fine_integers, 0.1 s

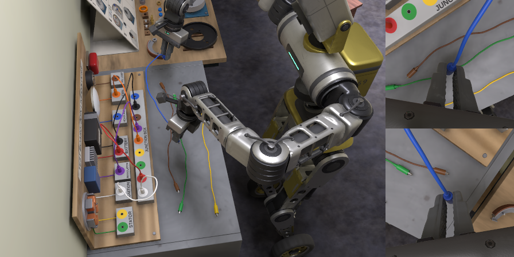R 437 -311 132, 26 4 -97, 64 -76 14, 10. L 475 46 131, 24 -8 -97, -75 -64 -14, 10. Base. Camera 600 775 1174, -14 -58 -81, -97 24 -1
43716,-31138,13197,28731,10691,3991,1040,47497,4577,13120,-27898,13133,-3980,1040,0,0,0

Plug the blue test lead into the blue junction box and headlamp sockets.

45784,-31788,13868,29859,9395,5449,0,49382,2141,13791,-29162,11951,-5352,0,2,0,0
